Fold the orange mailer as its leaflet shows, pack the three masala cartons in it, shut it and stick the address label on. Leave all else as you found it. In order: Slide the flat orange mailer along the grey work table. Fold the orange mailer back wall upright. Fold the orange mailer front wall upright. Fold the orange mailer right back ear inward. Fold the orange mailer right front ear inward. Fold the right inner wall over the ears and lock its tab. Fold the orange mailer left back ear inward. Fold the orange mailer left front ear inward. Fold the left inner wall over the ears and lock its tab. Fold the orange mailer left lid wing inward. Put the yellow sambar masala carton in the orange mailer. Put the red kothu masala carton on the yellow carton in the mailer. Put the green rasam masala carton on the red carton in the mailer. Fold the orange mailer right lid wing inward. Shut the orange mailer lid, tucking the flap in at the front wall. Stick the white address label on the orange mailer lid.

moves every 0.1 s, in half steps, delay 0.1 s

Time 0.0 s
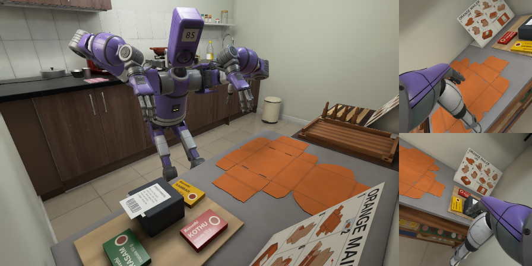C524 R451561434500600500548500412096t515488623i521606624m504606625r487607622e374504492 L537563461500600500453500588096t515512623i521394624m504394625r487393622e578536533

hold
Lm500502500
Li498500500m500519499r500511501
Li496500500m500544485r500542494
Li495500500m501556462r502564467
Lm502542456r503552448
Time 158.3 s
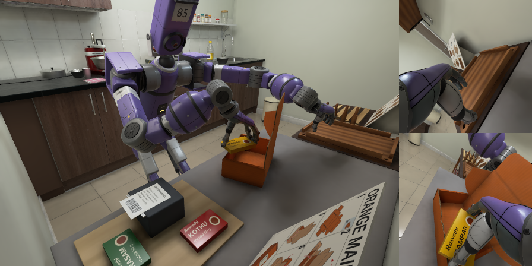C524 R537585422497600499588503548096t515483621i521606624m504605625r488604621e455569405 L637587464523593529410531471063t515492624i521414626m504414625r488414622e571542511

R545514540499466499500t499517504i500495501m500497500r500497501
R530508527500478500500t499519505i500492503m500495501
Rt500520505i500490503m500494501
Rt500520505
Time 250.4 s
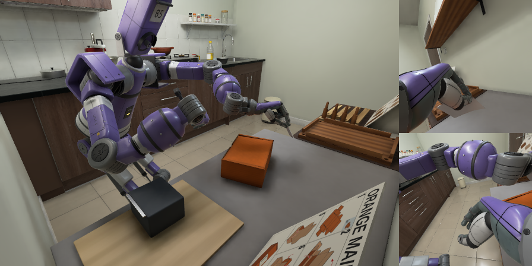C524 R491576442455570556579503561020t515529624i521565625m504565625r488566622e431577385 L582573433563570467423560479000t518458623i521449625m506455562r490457556e515536514

R558510431475516480500 L481496452475528500500
R557504424475516480500 L478492455475528500500
R553502423473516481500 L478490457476528501500
R547498420472516483500 L476486459476528501500
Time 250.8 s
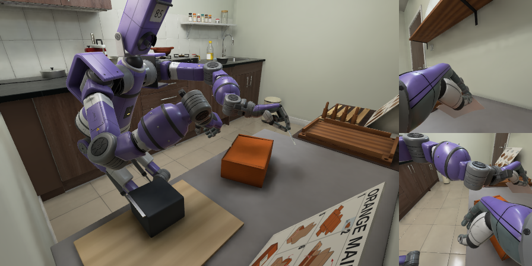C524 R504578425472585545586501551020t515529624i521565625m504565625r488566622e433571382 L577571422554562443419556484000t518458623i521449625m506455562r490457556e515538516

R544496417472514483500 L475486463475528500500e503512514
R540492415473514484500 L473482470476528498500
R536488411472514486500 L472480472476528498500
R532484410472514486500 L468478476476530498500e501540527
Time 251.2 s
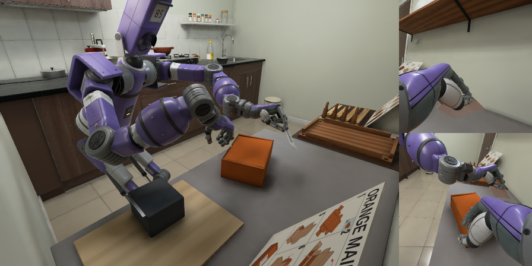C524 R513577409485594532591501542020t515529624i521565625m504565625r488566622e434567380 L571567414542551425417554491000t518458623i521449625m506455562r490457556e516540519

R526482410473514487500 L466478480476530498500e500552528
R520480410473512490500 L468478487477530500500e497552528
R516480417475512491500 L466476491479530498500e494552528
R510486448483508494500 L462476498479532496500e491558528
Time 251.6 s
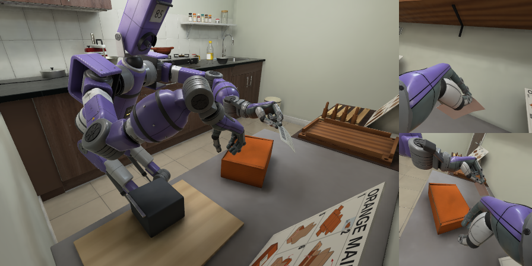C524 R519573386496599511595500532020t515529624i521565625m504565625r488566622e434559377 L562561409521536409416554502000t518458623i521449625m506455562r490457556e515552526

R503496480 L460480505480532497500e487564530
R501500499499500499500 L459482512482534496500e481570530
L460488520486534494500e473578527
L459498529490534493500e464584527
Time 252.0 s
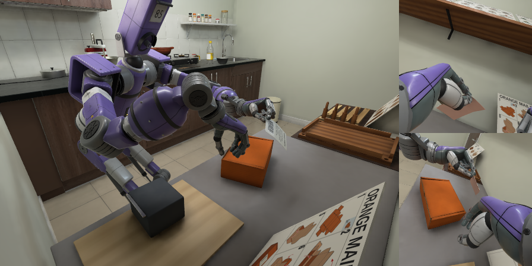C524 R520572384497600508595500531020t515529624i521565625m504565625r488566622e434558377 L553557411499524403420558515000t518458623i521449625m506455562r490457556e512566532

L457506539494534494500e462580527
L457520551501536493500e466562537
L459526555504534493500e476538541
L473518538503522494500e486520528
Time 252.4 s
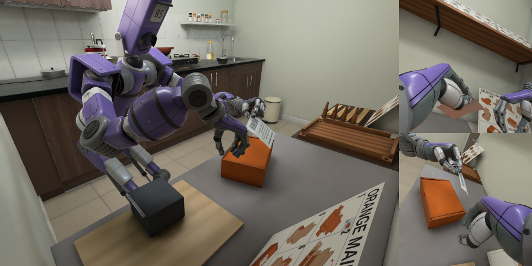C524 R520572384497600508595500531020t515529624i521565625m504565625r488566622e434558377 L543561422476525406429562534000t518458623i521449625m506455562r490457556e505578540

hold
hold
hold
L510518496499492504500
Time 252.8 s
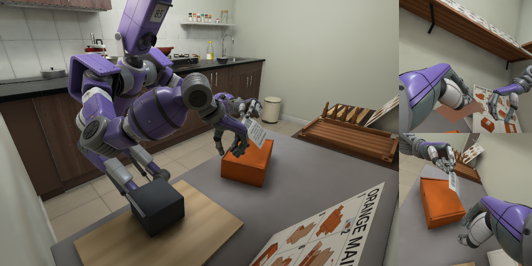C524 R520572384497600508595500531020t515529624i521565625m504565625r488566622e434558377 L541561423473525407431562537000t518458623i521449625m506455562r490457556e505579541

L518536490499482507500
L523542486499478507500
L517540489499480507500
L500542508499488504500
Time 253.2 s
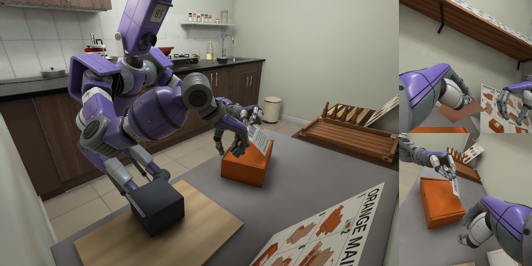C524 R520572384497600508595500531020t515529624i521565625m504565625r488566622e434558377 L546569421485523404423559526000t518458623i521449625m506455562r490457556e501584538

L483544528
L474546539500498500500
L473544538
L481542532
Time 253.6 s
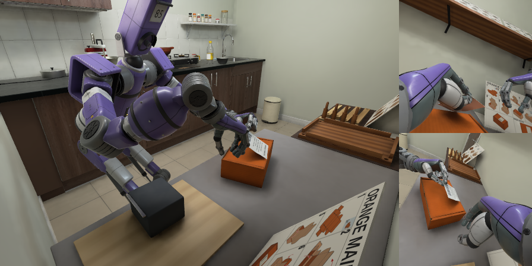C524 R520572384497600509595500531020t515529624i521565625m504565625r488566622e434558377 L542578427487523403422558524000t518458623i521449625m506455562r490457556e495591542

L493540527
L497542523
L498540521
L498524513
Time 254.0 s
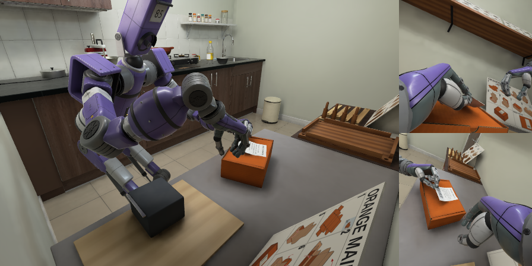C524 R520572384497600509595500531020t515529624i521565625m504565625r488566622e434558377 L540588433487523403423559524000t518458623i521449625m506455562r490457556e485599545

hold
L500500500
hold
L500498500
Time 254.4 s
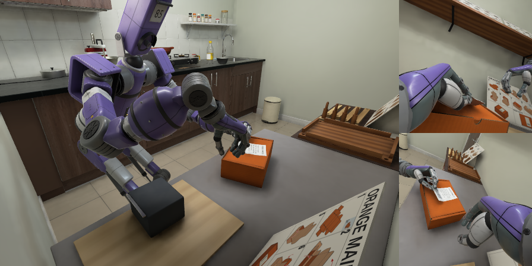C524 R520572384497600508595500531020t515529624i521565625m504565625r488566622e434558377 L540589434487523403423558524000t518458623i521449625m506455562r490457556e484600545

L500492500
L500488500500502500500
L501488499500506500500
L500488497500510500500
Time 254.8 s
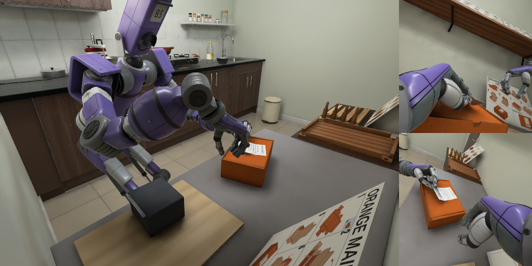C524 R520572384497600508595500531020t515529624i521565625m504565625r488566622e434558377 L540587434486523404423559525000t518458623i521449625m506455562r490457556e485599545

L501492496500512500500e510494490
L501496496500512500500
L500500494500512500500
L500502494500514500500
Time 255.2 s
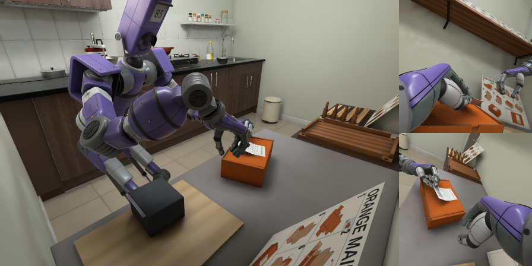C524 R520572384497600508595500531020t515529624i521565625m504565625r488566622e434558377 L540586433477523405426559532000t518458623i521449625m506455562r490457556e488597543

L501506496500514500500
L500510497500512500500
L500514497
L500512500
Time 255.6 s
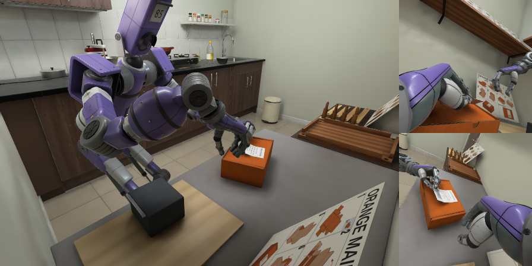C524 R520572384497600508595500531020t515529624i521565625m504565625r488566622e434558377 L540588432469523408429559538000t518458623i521449625m506455562r490457556e490596540

L500508500
hold
hold
hold
